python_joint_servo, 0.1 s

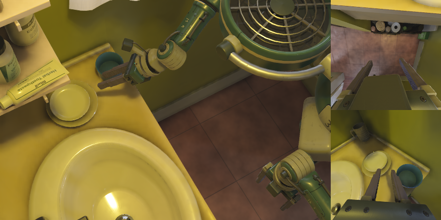R joints 23 80 -47 96 24 -49 -77, 394 -517 901, 57 -48 -66, -78 -58 -24, 30. L joints 67 10 -87 108 68 -96 96, 241 -7 877, 0 0 -100, 0 -100 0, 80. Torso joints 567. Camera 718 41 2167, -29 -28 -92, -78 63 5
right.servo_j([0.408, 1.399, -0.818, 1.675, 0.426, -0.862, -1.345])
right.gripper.move(0.030)
left.servo_j([1.164, 0.174, -1.517, 1.883, 1.183, -1.672, 1.678])
left.gripper.move(0.080)
torso.move(0.567)

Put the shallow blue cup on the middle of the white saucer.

right.servo_j([0.344, 1.471, -0.858, 1.703, 0.314, -0.769, -1.366])
